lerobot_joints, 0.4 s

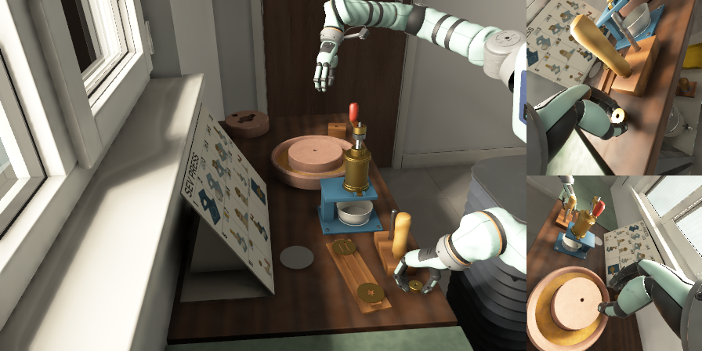R joints 83 84 -55 92 138 -80 -5, 553 -291 251, 0 0 -100, 57 82 0, 35, tips 13 16 105, 17 63 106, 3 63 105. L joints 25 69 -25 124 72 -67 40, 457 254 18, 0 0 -100, -87 50 0, 19, tips 13 -24 104, 18 -57 105, 3 -54 105. Torso joints 182. Base. Camera 745 856 661, 0 -86 -52, -100 3 -5
{"right_j1.pos": 83.1, "right_j2.pos": 84.1, "right_j3.pos": -54.8, "right_j4.pos": 92.4, "right_j5.pos": 137.9, "right_j6.pos": -79.5, "right_j7.pos": -4.7, "right_grip.pos": 43, "right_thumb_x.pos": 12.7, "right_thumb_y.pos": 15.7, "right_thumb_z.pos": 104.6, "right_index_x.pos": 17.5, "right_index_y.pos": 63.1, "right_index_z.pos": 105.8, "right_middle_x.pos": 3.5, "right_middle_y.pos": 62.5, "right_middle_z.pos": 105.4, "left_j1.pos": 24.9, "left_j2.pos": 68.7, "left_j3.pos": -25.0, "left_j4.pos": 124.1, "left_j5.pos": 71.7, "left_j6.pos": -67.1, "left_j7.pos": 39.8, "left_grip.pos": 24, "left_thumb_x.pos": 12.6, "left_thumb_y.pos": -23.9, "left_thumb_z.pos": 103.9, "left_index_x.pos": 18.3, "left_index_y.pos": -56.9, "left_index_z.pos": 105.2, "left_middle_x.pos": 3.4, "left_middle_y.pos": -54.5, "left_middle_z.pos": 104.6, "t1.pos": 181.8, "forward.pos": 0.0, "left.pos": 0.0, "turn_left.pos": 0.0}

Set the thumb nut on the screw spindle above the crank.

{"right_j1.pos": 83.0, "right_j2.pos": 84.1, "right_j3.pos": -54.8, "right_j4.pos": 92.4, "right_j5.pos": 137.8, "right_j6.pos": -79.4, "right_j7.pos": -4.8, "right_grip.pos": 43, "right_thumb_x.pos": 12.9, "right_thumb_y.pos": 15.3, "right_thumb_z.pos": 104.2, "right_index_x.pos": 17.5, "right_index_y.pos": 63.9, "right_index_z.pos": 105.4, "right_middle_x.pos": 3.5, "right_middle_y.pos": 62.9, "right_middle_z.pos": 105.1, "left_j1.pos": 32.1, "left_j2.pos": 76.1, "left_j3.pos": -20.6, "left_j4.pos": 128.7, "left_j5.pos": 85.3, "left_j6.pos": -74.0, "left_j7.pos": 45.5, "left_grip.pos": 5, "left_thumb_x.pos": 14.4, "left_thumb_y.pos": -35.2, "left_thumb_z.pos": 101.0, "left_index_x.pos": 17.3, "left_index_y.pos": -47.9, "left_index_z.pos": 103.2, "left_middle_x.pos": 3.4, "left_middle_y.pos": -52.4, "left_middle_z.pos": 103.6, "t1.pos": 182.4, "forward.pos": 0.0, "left.pos": 0.0, "turn_left.pos": 0.0}
